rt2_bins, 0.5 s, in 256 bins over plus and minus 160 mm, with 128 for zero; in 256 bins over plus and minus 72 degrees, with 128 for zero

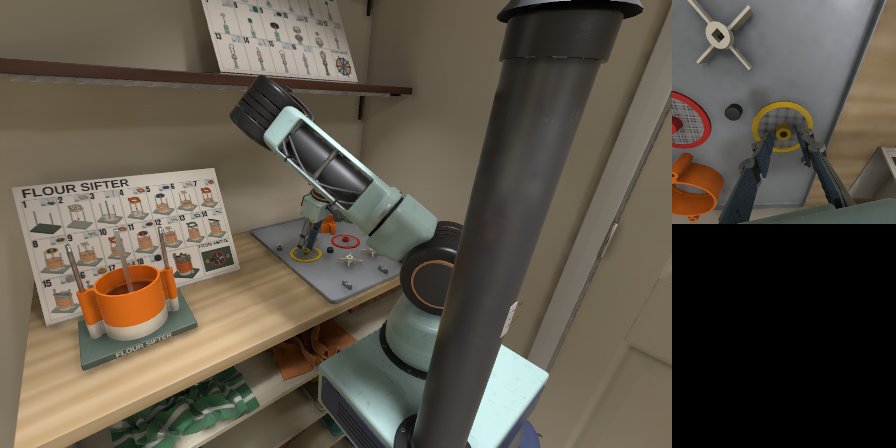R 556 -122 33, 26 10 -96, -37 93 0, 40. Base. Camera -167 374 499, 70 -59 -40, -63 -78 6

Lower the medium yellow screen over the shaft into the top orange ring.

0 128 128 128 128 128 128 255 128 128 128
